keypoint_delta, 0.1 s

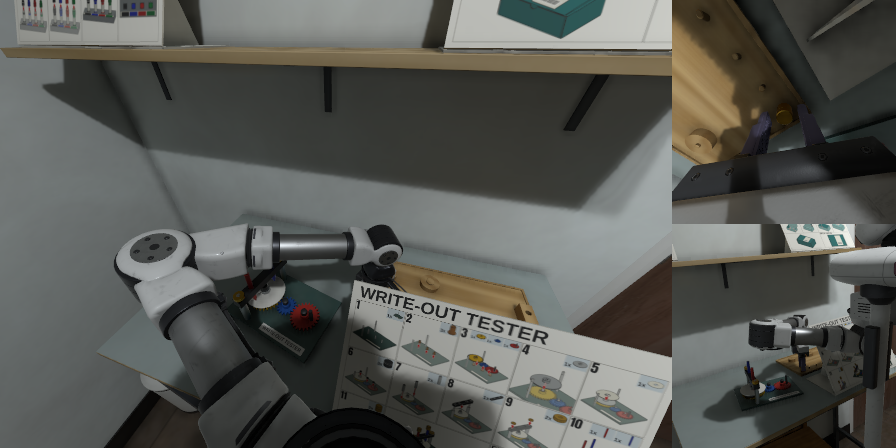R 89 540 328, -1 100 0, -64 0 -77, 38. Base. Camera 1474, 0 63 78, 100 0 0

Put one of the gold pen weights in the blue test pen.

R500505500500500500500500500 B500500500
